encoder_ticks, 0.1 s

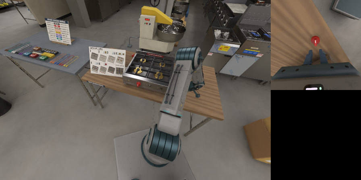R joints 33 57 -29 97 67 45 53, 437 -406 95, 29 12 -95, -37 93 0, 23. Torso joints 604. Base. Head -14 52. Camera -3 131 849, 60 -15 -78, -24 -97 0
2427,2701,1719,3154,2810,2565,2656,23,604,0,0,2048,1889,2636

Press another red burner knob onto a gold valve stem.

2427,2700,1719,3155,2810,2564,2656,23,604,0,0,2048,1887,2636
